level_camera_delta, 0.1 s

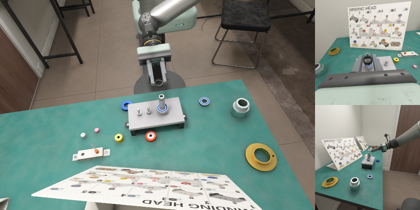R -26 470 459, 13 37 -92, -99 0 -14, 29. Base. Camera 643, -5 80 60, 100 6 0

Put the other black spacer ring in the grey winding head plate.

R506494467500500500494 B500500500
